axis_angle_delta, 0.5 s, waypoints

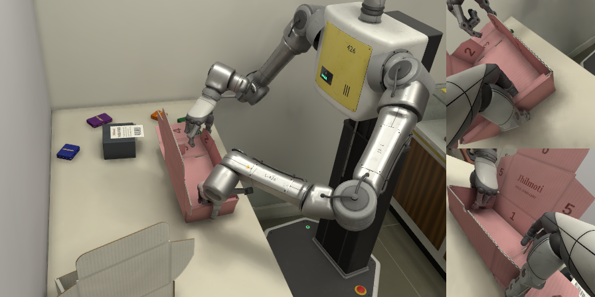R 519 -156 120, 9 7 -99, 87 48 11, 54, tips 10 -4 134, 17 84 129, 6 47 80, -11 43 71. L 572 78 23, -1 0 -100, 17 99 0, 0, tips 16 -37 134, 18 -58 132, 7 -49 68, -11 -47 60. Base. Camera 1066 1034 1037, -39 -72 -58, -90 43 7

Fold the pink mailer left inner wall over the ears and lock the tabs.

right position: 0.9 -1.2 -0.5; rotation: 0.08 -0.04 1.00 12.6; gripper: 2.4; thumb: 0.2 1.1 -0.5; index: 0.0 -0.3 -0.5; middle: 0.0 0.0 0.0; ring: 0.0 0.0 0.0
left position: 0.0 0.1 -0.3; rotation: -0.49 0.76 0.43 0.3; gripper: 0.0; thumb: 0.0 -1.0 -0.3; index: 0.1 0.5 -0.2; middle: 0.0 0.0 0.0; ring: 0.0 0.0 0.0
base: 0.0 0.0 0.0
